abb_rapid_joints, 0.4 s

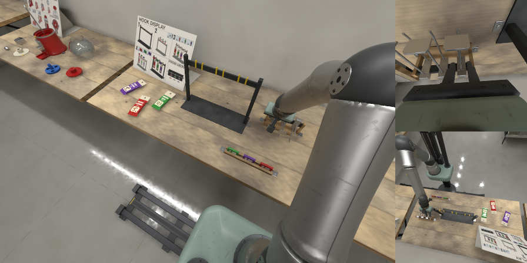R joints -16 32 -3 113 -52 7 65, 611 115 80, 52 0 -86, 0 100 0, 27. Torso joints 494. Base. Camera -5 185 693, 49 28 -83, 49 -87 0
MoveAbsJ [-16.4,32.2,-2.8,113.1,-52.1,7.4,64.8], vmax, fine, tool0;
g_MoveTo 27.0;
Set_torso [493.5];
Set_base [0.0,0.0,0.0];

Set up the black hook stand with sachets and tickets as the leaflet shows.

MoveAbsJ [-16.2,32.1,-2.4,113.1,-52.0,7.7,64.6], vmax, fine, tool0;
g_MoveTo 0.0;
